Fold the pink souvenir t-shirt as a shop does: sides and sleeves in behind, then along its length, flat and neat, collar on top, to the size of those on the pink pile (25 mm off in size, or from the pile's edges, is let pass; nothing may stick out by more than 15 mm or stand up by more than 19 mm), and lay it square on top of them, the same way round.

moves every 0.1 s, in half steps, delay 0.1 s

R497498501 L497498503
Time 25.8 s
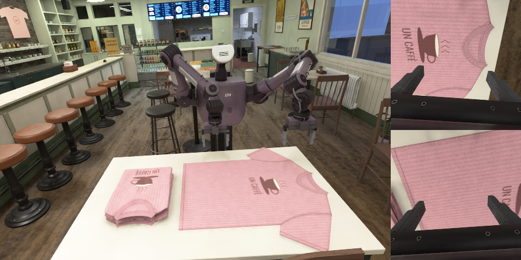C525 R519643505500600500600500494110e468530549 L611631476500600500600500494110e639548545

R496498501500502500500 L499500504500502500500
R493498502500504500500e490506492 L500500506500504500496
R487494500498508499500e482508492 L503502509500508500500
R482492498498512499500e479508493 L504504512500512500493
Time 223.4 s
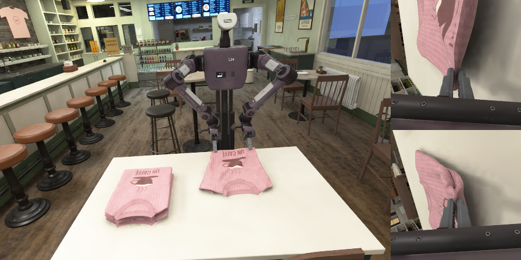C525 R521674540501564423499577564004e465567573 L573674541501565424500576565007e625569565

R503522535e487542515 L502520532496500501500
R501520530496500499500e465558530 L501518530
R498516527e468560534 L498516527498500499500
R494512523e482552528 L498514525
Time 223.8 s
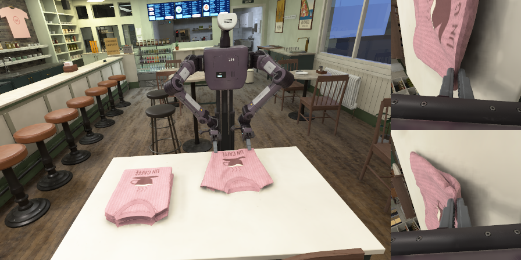C525 R521680547500563422500578563004e464577576 L573679547500563422500578563007e621573565

R498508518496500501500e491540522 L499510521498500499500
R499506515e499530515 L501508515
R501504511e499520510 L501506511497500501500
R499502508e497512508 L499504508
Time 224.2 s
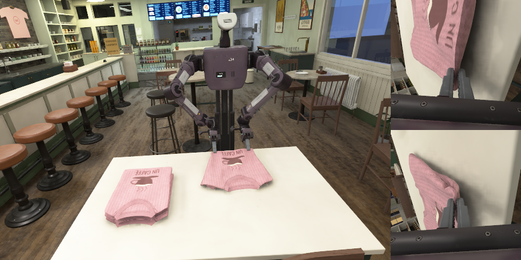C525 R520682550500562421500579562004e462586581 L573681551501562421500579562007e619577565

R501500504e499506504
Re497504503
L501498503
hold
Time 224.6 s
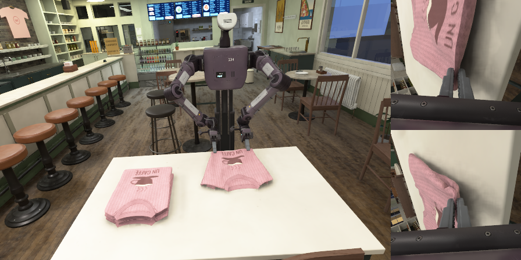C525 R520682551500561421500579561004e462587581 L573682552500561421500579561007e618578565

hold
hold
R499500502 L500500500
R497500501 L498500499
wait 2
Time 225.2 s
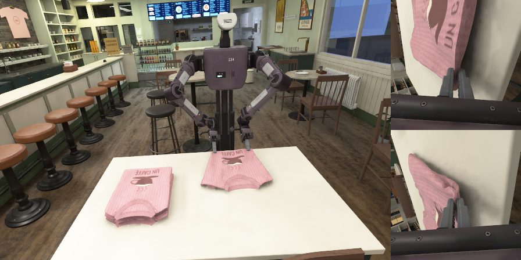C525 R520682551501561421500579561004e461587581 L573682552500561421500579561007e618578565

hold
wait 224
Re486516516
Re475530532
Re472536539
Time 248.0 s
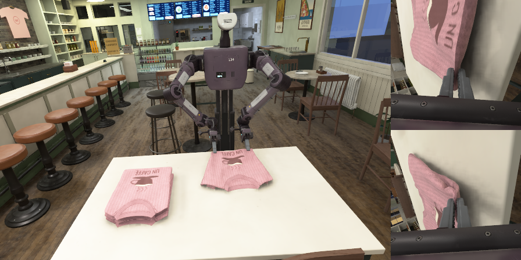C525 R520682551500562421500579562004e460588583 L573682551500561421500579561007e618578565

Re474538542
R501498503e474538546
Re475536549
Re479534550
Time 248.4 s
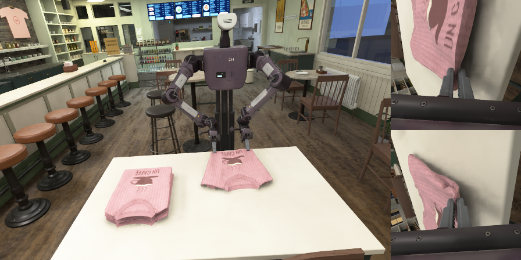C525 R520682551500562421500579562004e455596592 L573682552500561421500579561007e618578565

Re481534553
Re484534554
Re486532554
Re490530556
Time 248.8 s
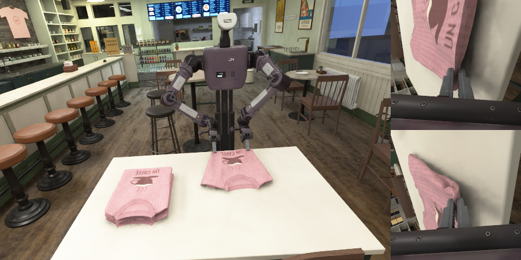C525 R520682551500562421500579562004e450604603 L573682552500561421500579561007e618578565

Re494530557
Re496526551 L500498500
R502494501 L499496497
R503490497500498500500 L498492493502498501500
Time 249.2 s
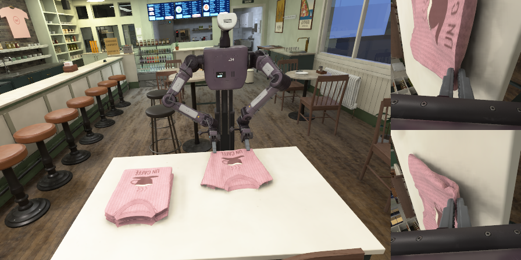C525 R520682551501562421500579562004e449610615 L573682551500561421500579561007e618578565

R502484488502498501500 L498486487
R501480484 L499480483503500499500
R501474479502500501500 L499474479503500499500
R498468474504500501500 L501468473504500499500
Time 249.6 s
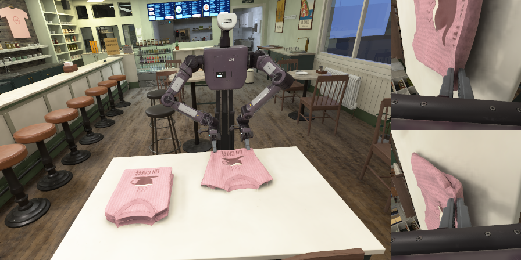C525 R520679548501563422499578563004e447609615 L572678548501563422500578563007e621576565

R501462466504500499500 L498462468504500501500
R500458462504500499500 L500458462504500501500
R501452458506500500500 L499454458506500500500
R502448456506500500500 L500450454506500500500
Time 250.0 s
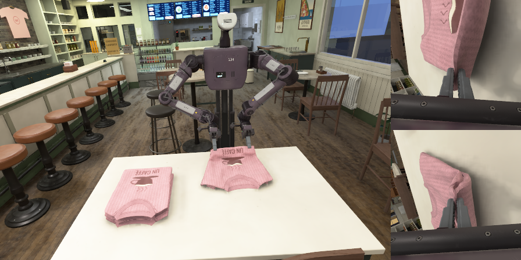C525 R520670540501565424499576565004e445606614 L572670540501566425500575566007e628570566

R500446456506500500500 L500446454506500500500
R502446456506498500500 L500446456506500500500
R502446454506498500500 L502446454506498500500
R504446455506498500500 L502446454506498502500
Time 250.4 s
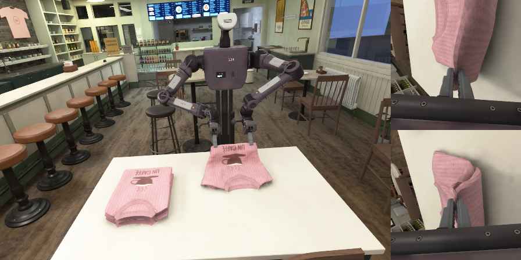C525 R520659529501569428499572569004e443606615 L572659529501570428500572570007e636564568

R505444453508500503500 L504446455506500502500
R506442451508500503500 L505444453506500502500
R508440450507498504500 L509446454508498503500
R510442451505496504500 L511448455508496503500
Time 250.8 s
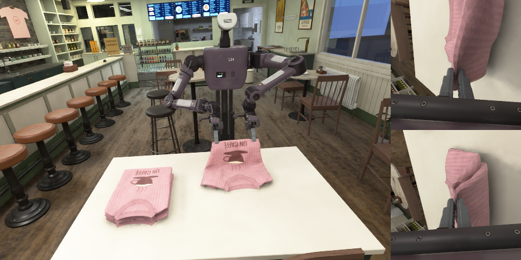C525 R521647518501573432498568573004e453614617 L573647519500573432498568573007e640558570

R512440451505498504500 L511448455505496504500
R511440453505498504500 L512448458505496504500
R514438456504496506500 L513446460505498504500
R516438457504496506500 L514448463505498504500
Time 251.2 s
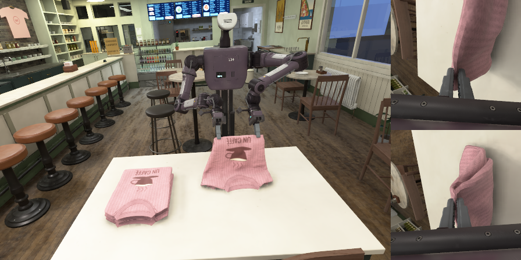C525 R524634507500576435494565576004e471620610 L575636509500577436494564576007e642552571

R516440459504496506500 L515450467504496506500
R517440461504496506500 L516450470504494506500
R521438463504496508500 L518450472504494506500
R523436463502494507500 L521448475502494507500
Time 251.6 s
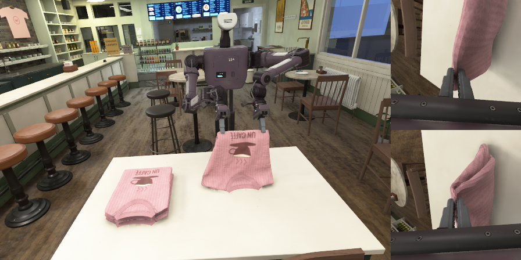C525 R528621497498579438489561578004e486617600 L579625501499579439489561579007e645548573

R527434463501492509500 L525448477501492509500e511482510
R533432463501490509500 L528450478501490509500e513482513
R538432462501488511500 L532452481501490511500e515486513
R540434463500488513500 L533454483501488511500
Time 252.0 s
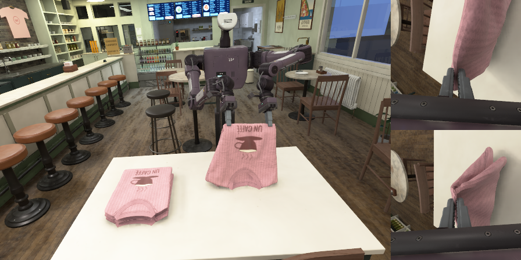C525 R535607488497580440480559578004e496608588 L585615495497580440480559579007e648544576

R544434464500488513500 L536456487500486513500
R546436469498486512500 L535460490500486513500
R547440473496484513500 L535466495498486512500
R548444476496484513500 L537468497496486513500
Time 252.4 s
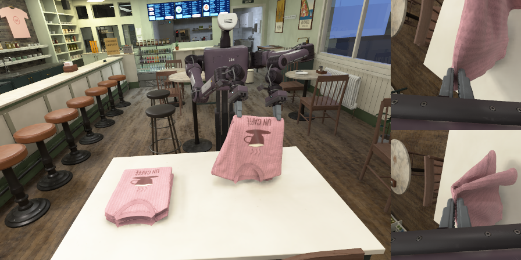C525 R545594480495579439467556576004e503593578 L593606492496580440467556576007e653542580

R551450479496486513500 L537474502495484515500
R552454482496486513500 L537480504495484515500
R551458485494484513500 L534486505496486513500
R551464487494484513500 L532490504494486513500
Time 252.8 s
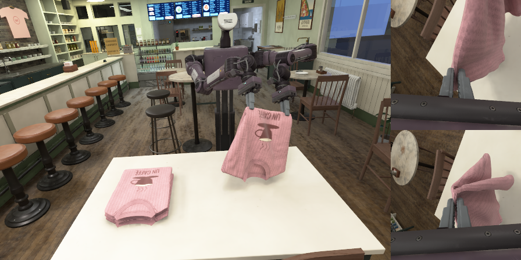C525 R557583475494577437453554570004e509578572 L602601491494577436452554569007e660543586

R546470490494486513500 L528492505494486513500
R538474494494488511500 L525494506494488511500
R533480496495490509500 L519496506495490509500
R526484498496492507500 L515498505496492507500
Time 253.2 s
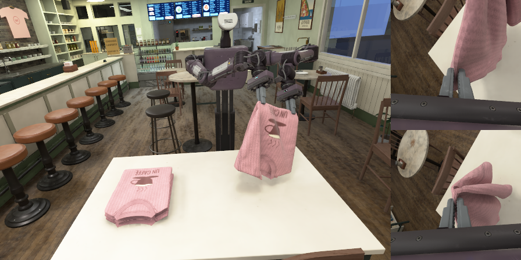C525 R567578472493574433441551562004e514567571 L609600492494574433441552562007e665545592

R516488501496494505500 L509498503499494504500
R509492503497496503500 L505498504499496502500
hold
hold
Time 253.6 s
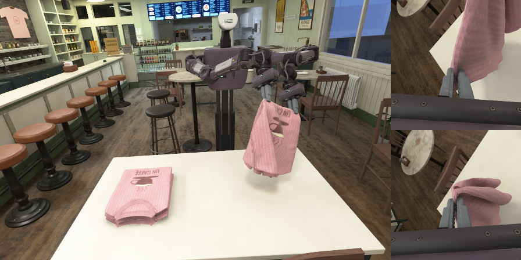C525 R571576471493572431437551559004e517562571 L611600492494573431437551559007e667546594

hold
R496498505500498500500
hold
L496496505
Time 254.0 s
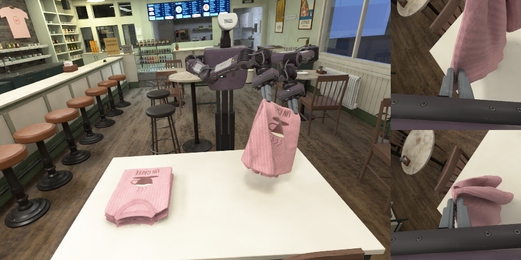C525 R571576471494572431437551559004e517562571 L611600492494573431437551559007e667546594

hold
hold
hold
hold
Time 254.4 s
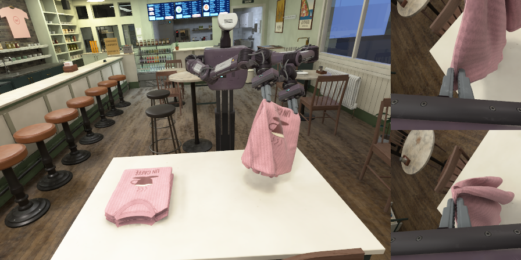C525 R571576471494572431437551559004e517562571 L611600493494573431437551559007e667546594

hold
hold
hold
hold
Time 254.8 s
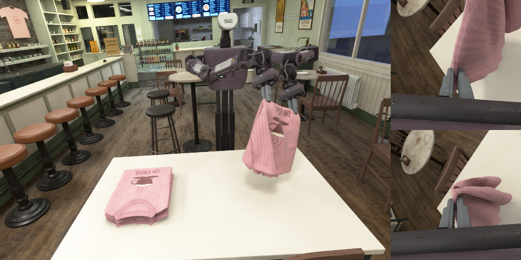C525 R571576471494572431437551559004e517562571 L611600493494573431437551559007e667546594

hold
hold
hold
hold
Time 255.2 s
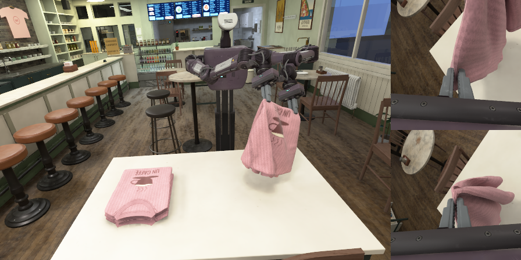C525 R571576471494572431437551559004e517562571 L611600493494573431437551559007e667546594

hold
hold
hold
hold
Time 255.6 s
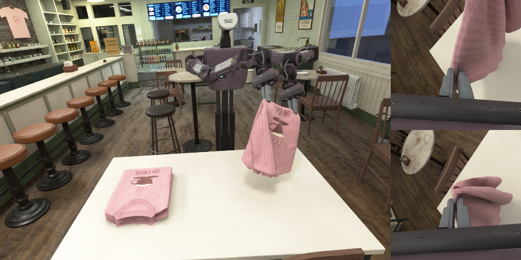C525 R571576471494572431437551559004e517562571 L611600493494573431437551559007e667546594

hold
hold
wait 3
R492500504 L495500503497500501500
R490504505501500498500 L495504503497502501500
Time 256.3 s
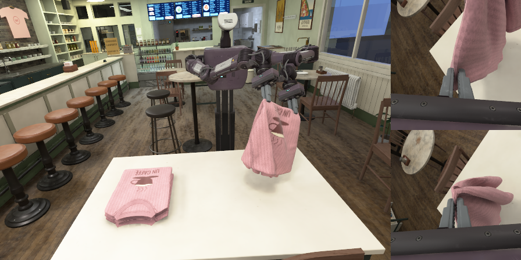C525 R571576471494572431437551559004e517562571 L611600492494572431437551559007e667546594

R488510504 L492510504
R490512505 L491512503
R487516506 L488516504
R485522508 L487520506
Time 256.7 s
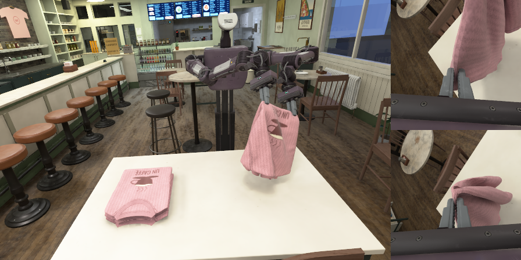C525 R570578471494572431437551559004e516564571 L609603492493572431437551559007e667547594

R484526510 L485524508
R484528511 L483528507
R481532513 L482532511
R479536512 L481536513e492504487
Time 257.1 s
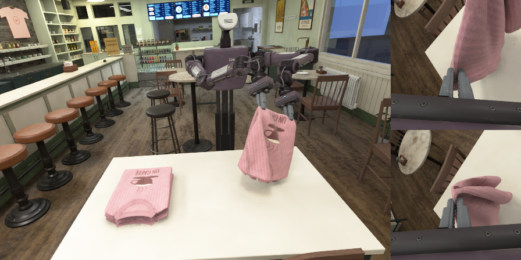C525 R567585472494572431437551559004e512570571 L606609493493572431437551559007e666549593

R476538515 L478538516
R477542520 L475540517
R477544524 L476544522
R477544526 L477544526
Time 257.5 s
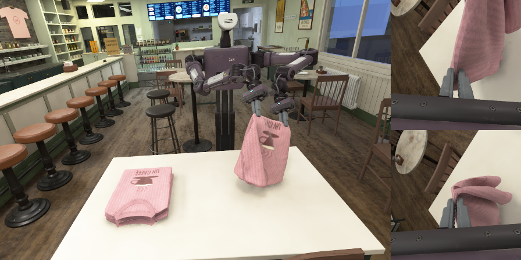C525 R562594475494572431437551559004e507579572 L602618496493572431437551559007e665551591

R476542528 L476542528
R478540529 L479540527
R477540530 L478540529
R477542532 L479540533
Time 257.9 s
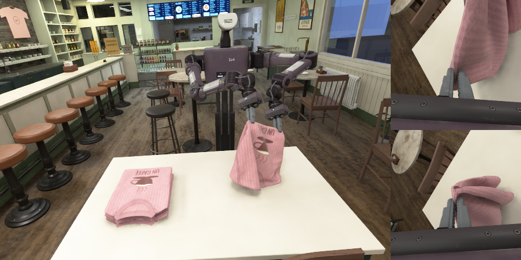C525 R558604480494572431437551559004e500588575 L597628502493572431437551559007e664554590

R479540533 L479540533
R479538533 L479540533
R479538533 L479538533
R479540533 L479538533
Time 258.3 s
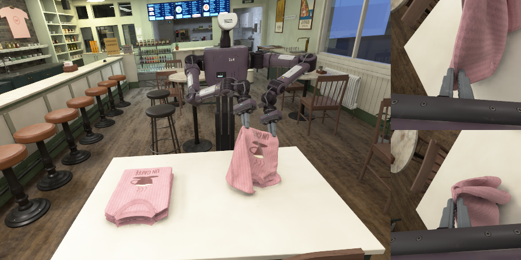C525 R553613487494572431437551559004e494597579 L593637508493572431437551559007e663558588

R477540532 L479538533
R474540534500502500500 L477538532e482510484
R474540534499502497500 L477536530499502497500e482512484
R472542533499502496500 L478536529499502496500
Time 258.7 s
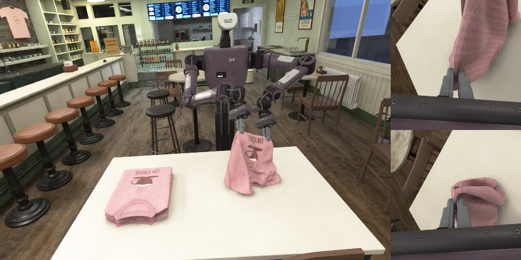C525 R548622494494572431438551559004e486603584 L588646515493572431438551559007e661561586

R470542532499502496500 L477536530499502496500
R470540532499502496500 L478532529499502496500
R470540532500504494500 L477532526500504494500
R470540532500504494500 L477530524500506494500
